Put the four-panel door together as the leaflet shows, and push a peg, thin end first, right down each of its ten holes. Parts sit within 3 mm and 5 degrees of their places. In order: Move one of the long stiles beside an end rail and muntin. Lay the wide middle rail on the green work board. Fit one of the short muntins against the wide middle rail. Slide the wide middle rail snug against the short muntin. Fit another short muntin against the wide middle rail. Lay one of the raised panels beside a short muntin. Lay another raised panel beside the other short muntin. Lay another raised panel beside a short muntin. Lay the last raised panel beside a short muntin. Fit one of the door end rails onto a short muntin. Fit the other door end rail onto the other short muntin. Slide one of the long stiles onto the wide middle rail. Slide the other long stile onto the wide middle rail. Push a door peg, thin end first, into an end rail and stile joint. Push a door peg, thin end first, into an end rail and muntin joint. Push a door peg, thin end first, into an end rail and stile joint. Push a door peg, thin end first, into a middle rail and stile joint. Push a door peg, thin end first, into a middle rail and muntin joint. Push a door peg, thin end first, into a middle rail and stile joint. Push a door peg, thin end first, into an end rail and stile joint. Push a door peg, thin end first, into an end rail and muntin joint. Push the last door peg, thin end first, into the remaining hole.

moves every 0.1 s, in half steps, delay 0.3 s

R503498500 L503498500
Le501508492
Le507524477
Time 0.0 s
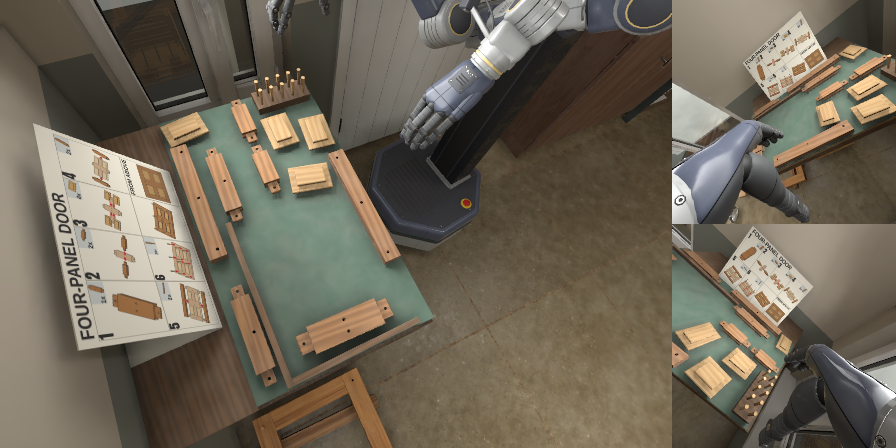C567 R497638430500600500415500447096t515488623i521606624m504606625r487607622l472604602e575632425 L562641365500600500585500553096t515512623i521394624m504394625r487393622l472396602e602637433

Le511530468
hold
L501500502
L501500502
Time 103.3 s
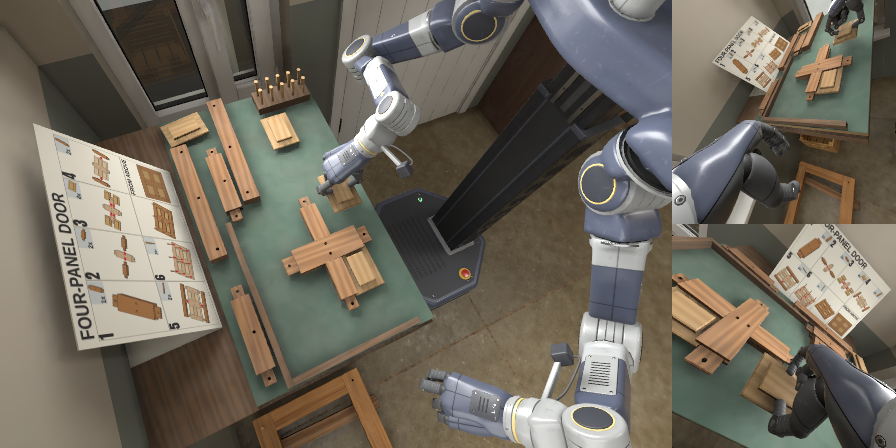C567 R521690353500600500409500459023t517520606i517573607m506545563r490542557l478542551e536670434 L566671243500600500594500465046t515484624i524423625m506423625r490460566l478461560e642663264

R505510496
R505502493
R505500491
R505500493
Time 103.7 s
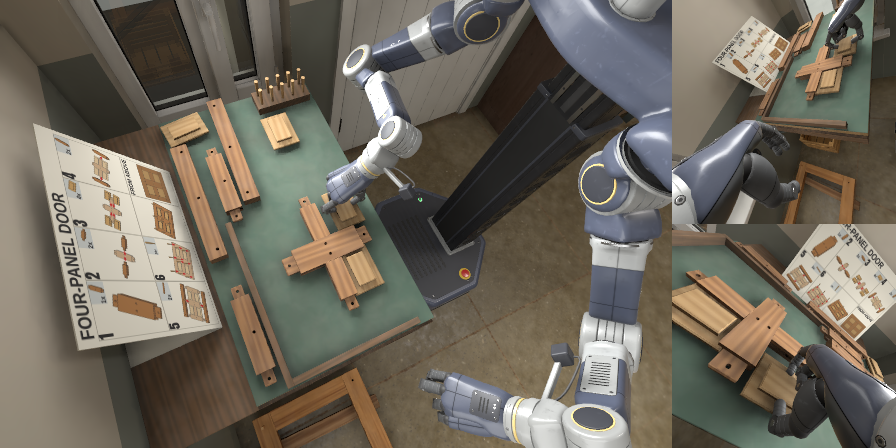C567 R524699345500600501409500458023t517520606i517573607m506545563r490542556l478542551e538672431 L566671243500600500594500465046t515484624i524423625m506423625r490460566l478461560e643663264

R503500498
hold
hold
Rt500505499i501494499r500501500
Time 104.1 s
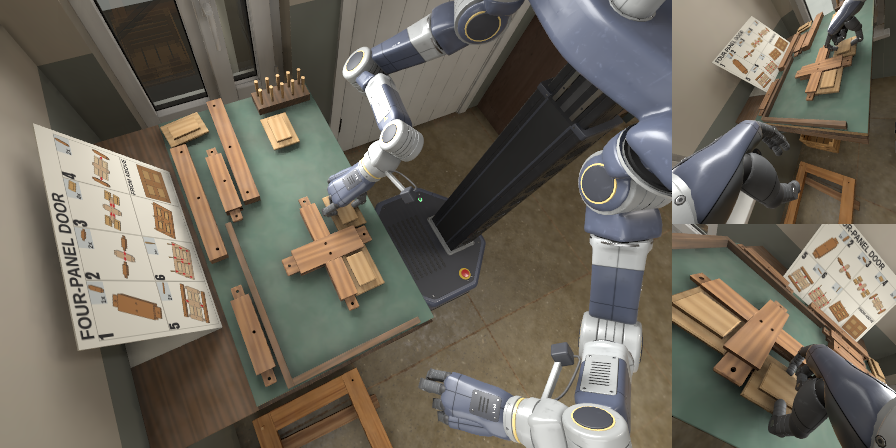C567 R524699343500600500409500458023t516520606i517573607m506545563r490542556l478542551e537672429 L566671243500600500594500465046t515484624i524423625m506423625r490460566l478461560e642663264

Rt500502500i500498500
Rt500499500i500501500r500499500
R501502502t499498500i500502500r500499500
Rt498497500i500503500
Rt498497500i499503500
Rt499497500i500503500
Rt501497500i500503500
R501500504498500501500
R501498504495500509500t502497501i499502501
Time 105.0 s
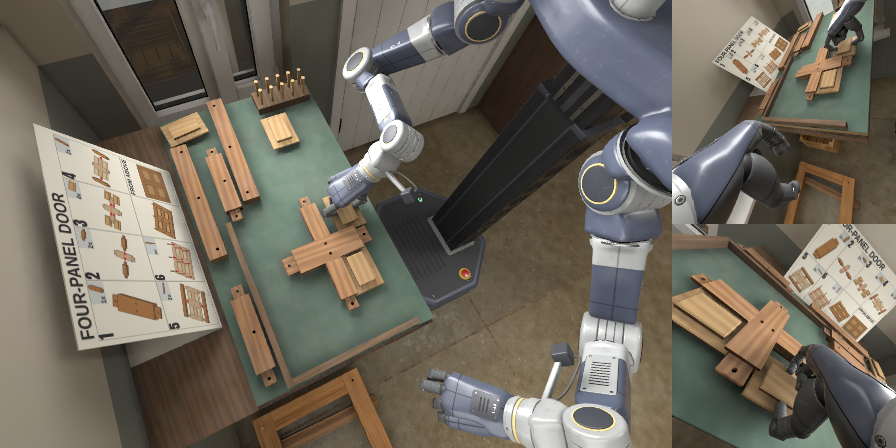C567 R524699343500600500409500458027t515518606i516575607m506545563r490542556l478542551e537672428 L566671243500600500594500465046t515484624i524423625m506423625r490460566l478461560e643663264

R501494507492500519500t502497500i500500501
R501492507490500523500i500499500e506500523
R499492506489500522500e505498522
R493494501493500513500
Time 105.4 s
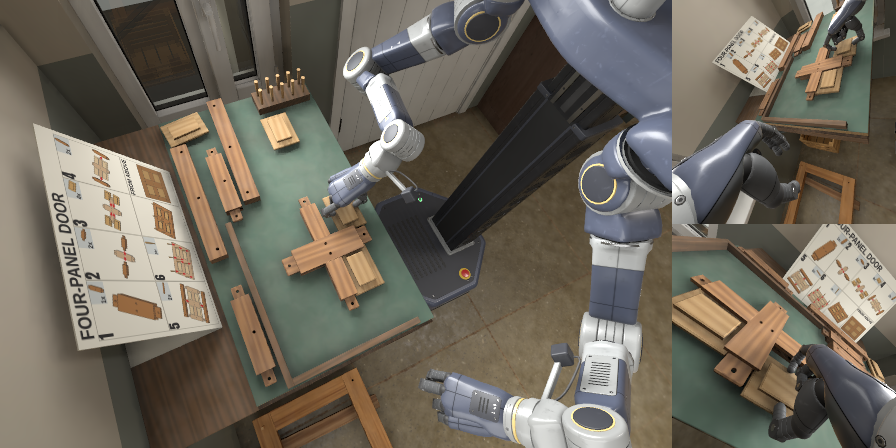C567 R524699343497600499409497458030t515516607i516578607m506545563r490542556l478542551e538672429 L566671243500600500594500465046t515484624i524423625m506423625r490460566l478461560e643663264

R486498496
R481500492t499501499m500499503r500499502l500499502
R481500492m500499505r500500503l500499503
R481498492
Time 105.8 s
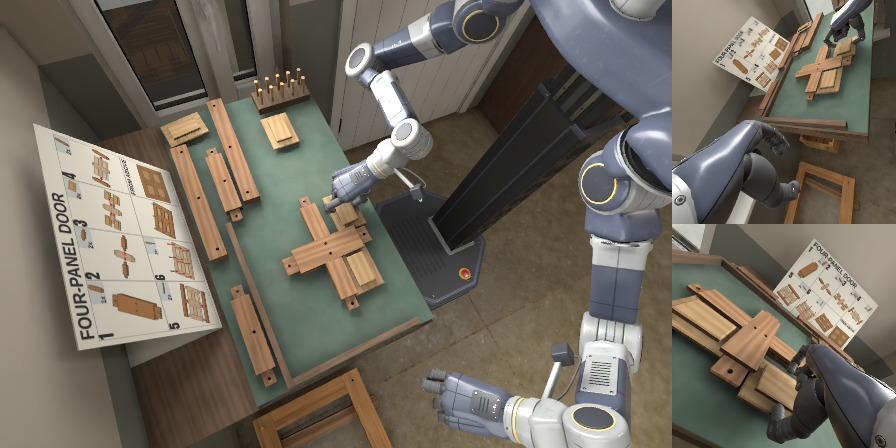C567 R523697343483598492411481459031t517515607i516578607m506545563r490542556l478542551e539672433 L566671244500600500594500465046t515484624i524423625m506423625r490460566l478461560e643663264

R484498492m500500502r500500502
R487498493
R488496494
R494484499500500497500
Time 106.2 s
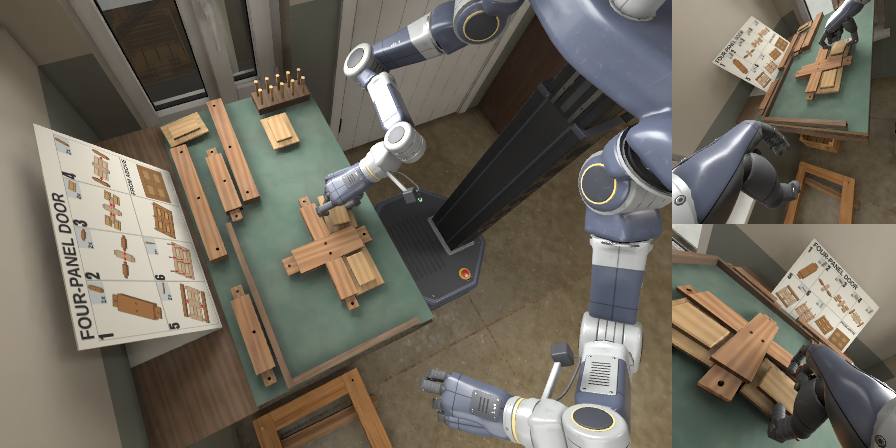C567 R519697341483598492411481459030t516516607i516577607m506544567r490542559l478541553e538672432 L566671243500600500594500465046t515484624i524423625m506423625r490460566l478461560e643663264

R502470503502500496500
R502458503504500492500m500500502r500499502l500500501e475482479
R501456502505500491500m500500504r500499503l500500502e473478476
R501472502502500493500m500500505r500499504l500500503e485486484
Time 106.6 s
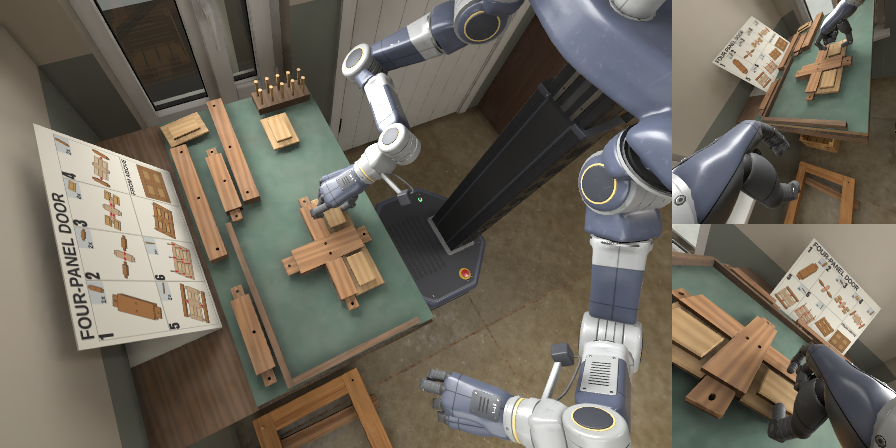C567 R516696340484598492411482459029t516516607i516577607m506544568r490541560l478541554e537671430 L566671243500600500594500465046t515484624i524423625m506423625r490460566l478461560e643663264

R501490502m500500504r500500503l500500502
Rl500500502
Rr500500502l501499503
R498502504m500500501
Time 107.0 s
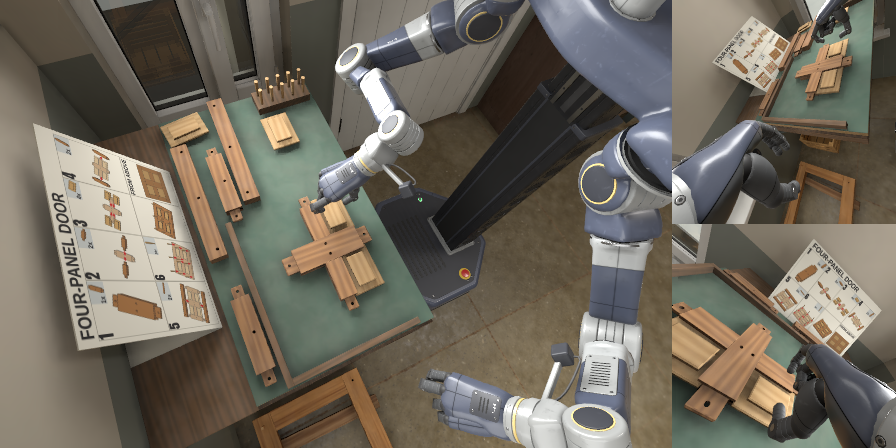C567 R517688340489599495410488458029t516516607i516577607m506544571r490540563l478541556e532668426 L566671243500600500594500465046t515484624i524423625m506423625r490460566l478461560e643663264

R487508513498500504500l501499502
R473514524498500507500
R462518530496500508500
R459520532495502509500
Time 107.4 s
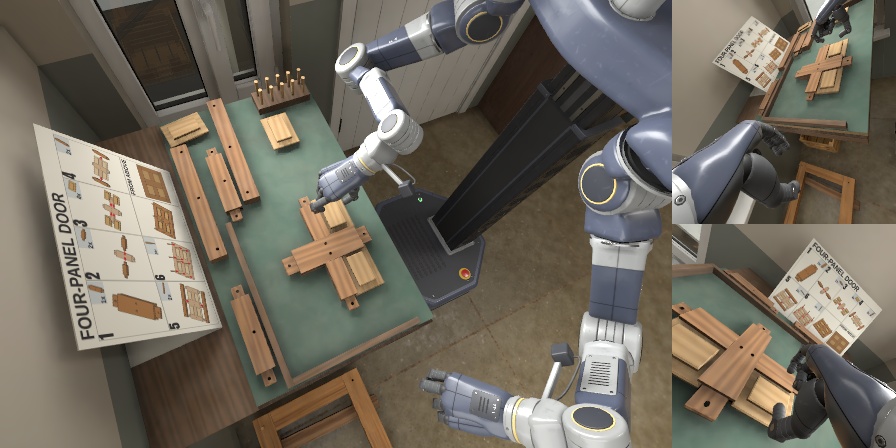C567 R517688340490599495410489458029t516516607i516577607m506544574r490540566l478540559e532668427 L566671243500600500594500465046t515484624i524423625m506423625r490460566l478461560e643663264

R466518527496502508500
R477516519497500505500
R489518512e508500519
R497522505e505500509
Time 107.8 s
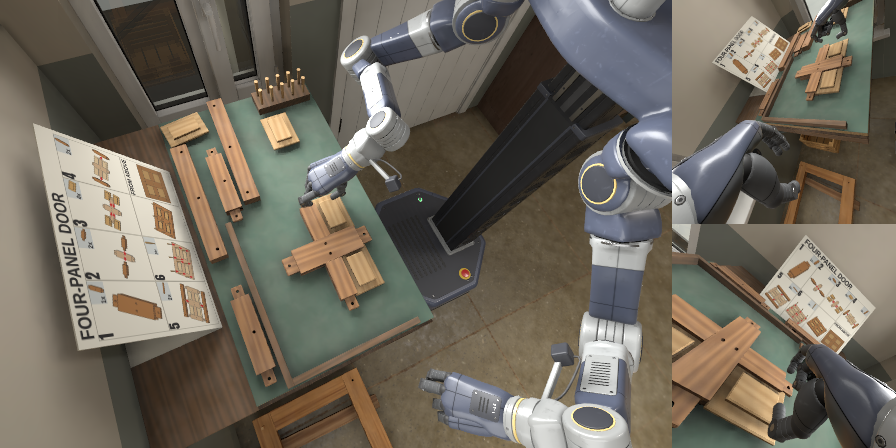C567 R509692345484598493411482459029t516516607i516577607m506544574r490540566l479539560e537669436 L566671243500600500594500465046t515484624i524423625m506423625r490460566l478461560e643663264

R502514499
R505504493
R505500491
R505498491
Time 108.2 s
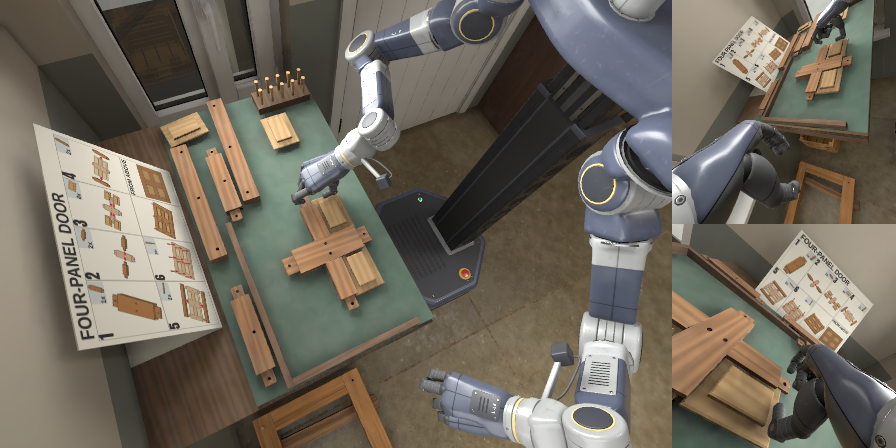C567 R505696348481598491411479459029t516516607i516577607m506544574r490540566l479539560e539670440 L566671243500600500594500465046t515484624i524423625m506423625r490460566l478461560e643663264

R505498496
R503496500
R501484504502500499500t501500500
R499470506503500495500
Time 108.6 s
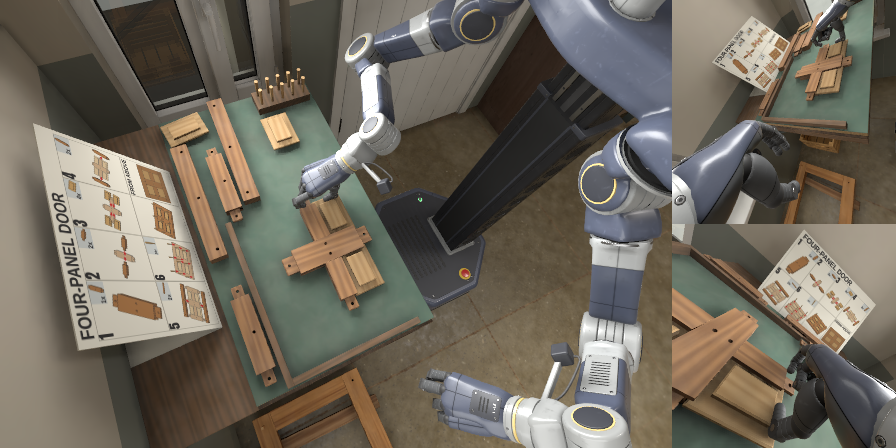C567 R506697346482598491411480459029t516516607i516577607m506543574r490540566l479539560e539670438 L566671243500600500594500465046t515484624i524423625m506423625r490460566l478461560e643663264

R498460504505500491500
R497458502504500489500
R498472501502500493500
R501490502
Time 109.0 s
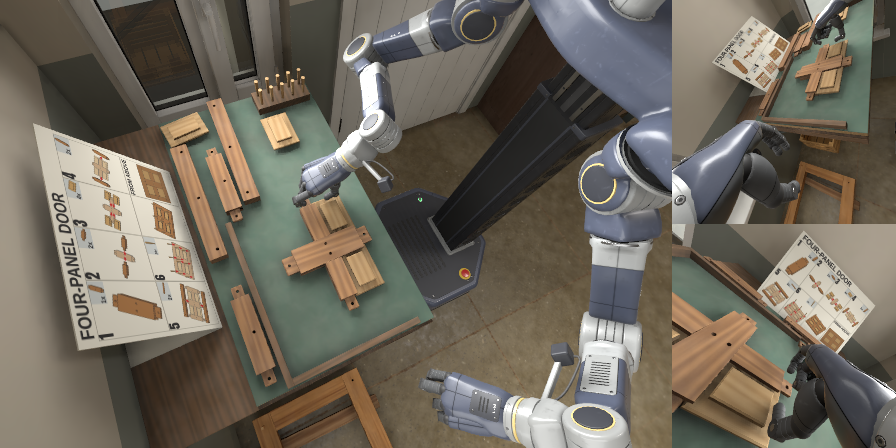C567 R506694346483598492411482459029t516516607i516577607m506544574r490540566l479539560e537669437 L566671244500600500594500465046t515484624i524423625m506423625r490460566l478461560e643663264

hold
hold
R490498529500500497500t500499500i500501500e504494525
R476498557e514492553
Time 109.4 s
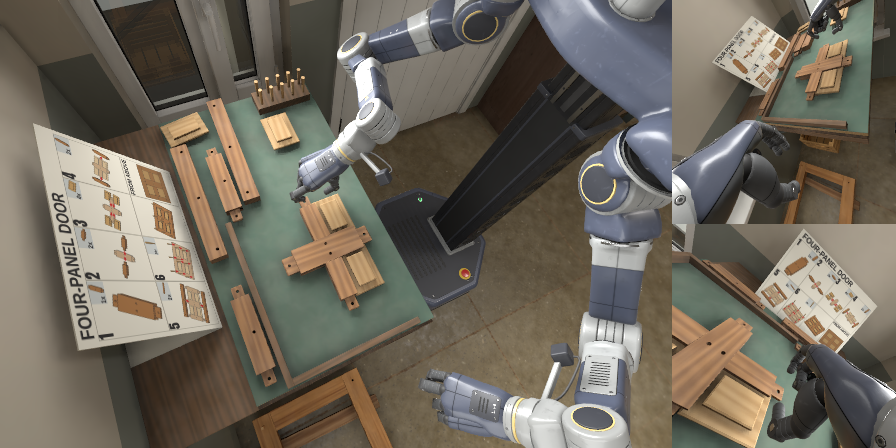C567 R506688346488599495410487459029t516516607i516577607m506544574r490540566l479539560e533667435 L566671243500600500594500465046t515484624i524423625m506423625r490460566l478461560e643663264

R467498580502500496500e526494568
R462498594503500495500e537492575
R459498599502500493500e541488577
R457500600502500493500e542486572
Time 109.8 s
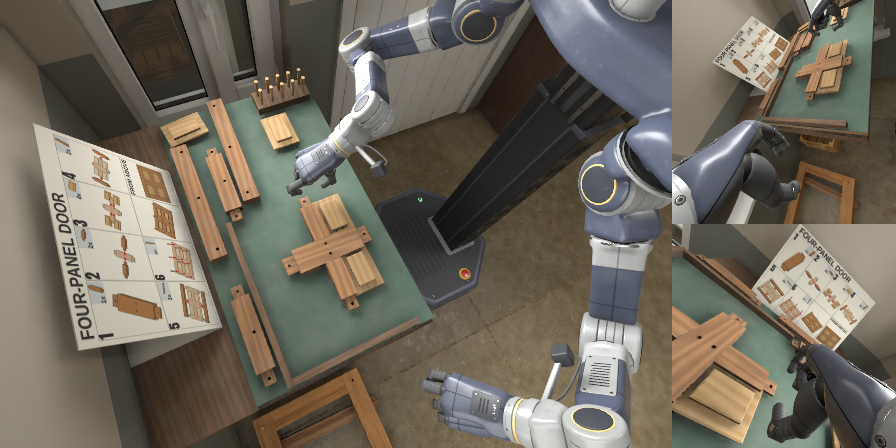C567 R503688352490599495410489459030t516516607i516578607m506544574r490540566l479539560e535666441 L566671243500600500594500465046t515484624i524423625m506423625r490460566l478461560e643663264

R456502599503500495500e543486563
R458504598503500495500e542484556
R459512596502500493500e541484549
R461520592e538486538
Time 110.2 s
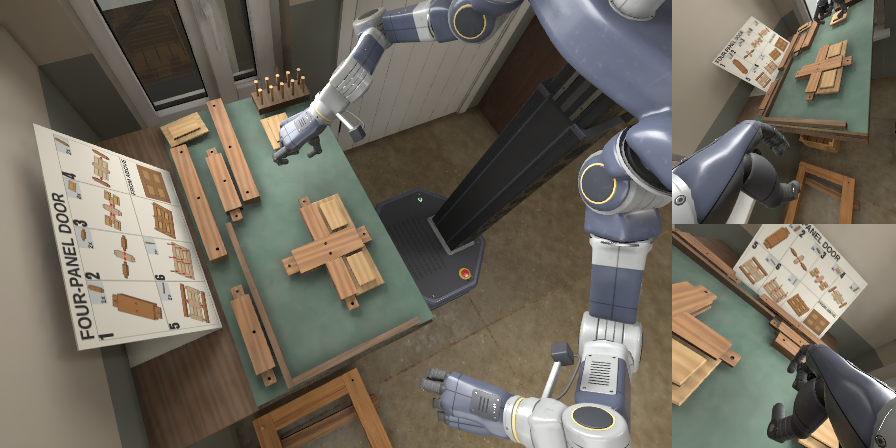C567 R494688373494600497409494459030t516515607i516578607m506544574r490540566l479539560e544664457 L566671244500600500594500465046t515484624i524423625m506423625r490460566l478461560e643663264

R469524571502500496500e530494525
R482524545e519500511
R493514521
R499504506
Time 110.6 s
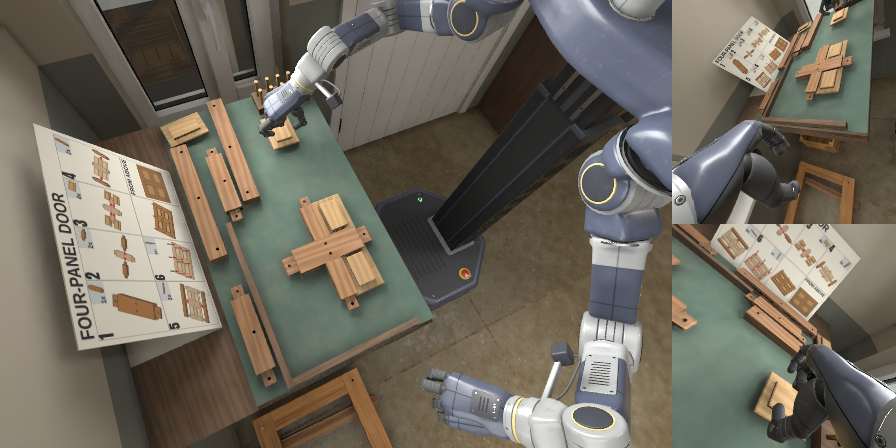C567 R485691395498600499409498458030t516515607i516578607m506544574r490540566l479539560e554660468 L566671244500600500594500465046t515484624i524423625m506423625r490460566l478461560e643663264

hold
hold
hold
hold
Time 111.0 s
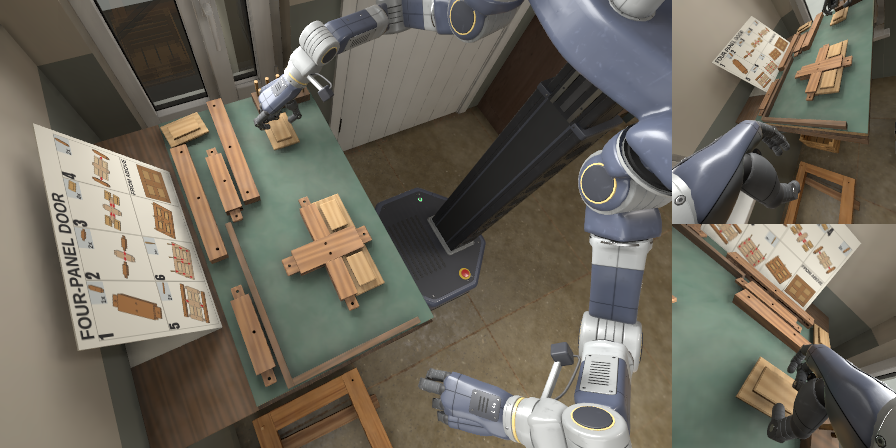C567 R482694401500600500409500458030t516515607i516578607m506544574r490540566l479539560e557660470 L566671244500600500594500465046t515484624i524423625m506423625r490460566l478461560e642663264

hold
R503500500
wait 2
R503510500
R503522500
R501524502
R501520502
hold
